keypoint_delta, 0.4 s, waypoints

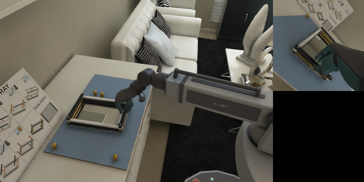R -43 765 796, 6 100 6, -99 5 9, 14, tips 16 33 123, 24 62 123, 6 61 123, -8 30 69, -17 31 61. Base. Camera 839, 1 63 78, 100 -2 0

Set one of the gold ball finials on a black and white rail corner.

R499474500513500499488501501t499495499i499506500m500507499r499502509l500501507 B500500500
